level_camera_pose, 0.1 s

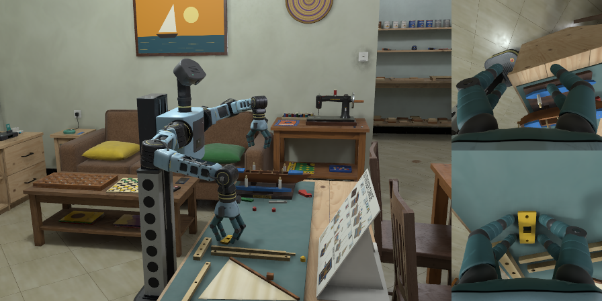R -5 664 1520, 0 100 0, 88 0 -47, 37, tips 19 -27 131, 19 26 131, -19 27 131, -19 -26 131. L 163 527 2369, 0 100 0, 85 0 -52, 73, tips 19 44 131, 19 -45 131, -19 -44 131, -19 44 131. Base. Camera 687, 0 23 97, 100 2 0
R499666630500600500588500453037t500500500i500500500m500500500r500500500 L541632842500600500585500448073t500500500i500500500m500500500r500500500 B500500500

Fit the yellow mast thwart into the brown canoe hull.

R499666630500600500588500453028t500508500i500492500m500493501r500508500 Lt500501500
